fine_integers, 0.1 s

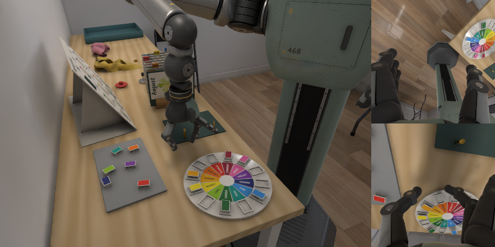R 422 -254 64, 0 0 -100, -92 39 0, 44, tips 0 -32 145, 23 101 131, 0 30 147, -23 103 129. L 443 199 319, 0 0 -100, 0 -100 0, 126, tips 0 76 145, 23 -74 147, 0 -74 147, -23 -74 147. Base. Camera 886 87 515, -68 -48 -56, -56 83 -3
42193,-25410,6354,-17280,26229,60,4377,0,-3177,14492,2303,10080,13086,0,2970,14704,-2303,10276,12909,44291,19913,31907,31412,12,-39,12610,0,7574,14486,2303,-7404,14655,0,-7404,14655,-2303,-7404,14655,0,0,0

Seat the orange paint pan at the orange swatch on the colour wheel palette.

44165,-30060,6376,-16410,26719,-61,4382,0,-3121,14485,2303,10296,12875,0,2958,14697,-2303,10210,12943,44283,19901,31920,31416,12,-23,12610,0,7574,14486,2303,-7404,14655,0,-7404,14655,-2303,-7404,14655,-1,10,0
